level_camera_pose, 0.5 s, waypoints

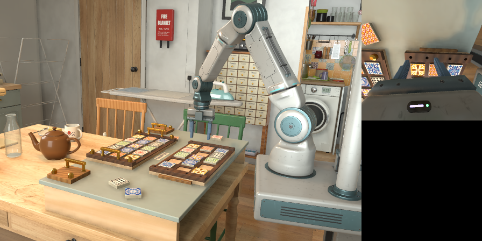R 99 387 1354, 1 100 -1, 96 -1 -29, 64. Base. Camera 556, 1 23 97, 100 -4 0
R525597588501600499596499471064 B500500500

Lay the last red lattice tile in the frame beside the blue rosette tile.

R498600615500600500599500486064
